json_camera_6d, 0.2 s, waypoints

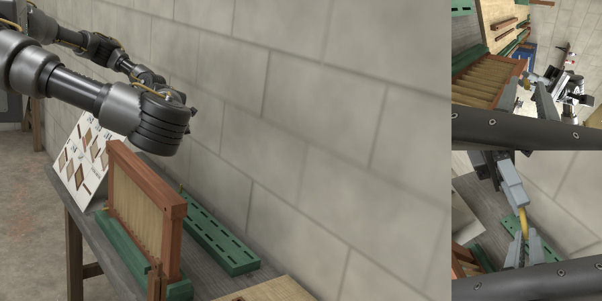R -147 -37 1335, 12 30 94, 98 -17 -7, 8. L -150 -66 1383, 29 55 -78, 8 -83 -56, 28. Base. Camera 790, 10 -93 -35
{"right": {"position": [-0.147, -0.037, 1.335], "rotation": [-0.141, -0.937, 0.319, 0.982, -0.172, -0.073], "gripper": 0.008}, "left": {"position": [-0.150, -0.066, 1.383], "rotation": [0.953, -0.096, 0.286, 0.084, -0.827, -0.556], "gripper": 0.028}, "base": [0.000, 0.000, 0.000]}

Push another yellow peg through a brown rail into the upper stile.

{"right": {"position": [-0.147, -0.033, 1.325], "rotation": [-0.131, -0.936, 0.325, 0.984, -0.163, -0.071], "gripper": 0.000}, "left": {"position": [-0.150, -0.072, 1.397], "rotation": [0.953, -0.096, 0.286, 0.084, -0.827, -0.556], "gripper": 0.029}, "base": [0.000, 0.000, 0.000]}
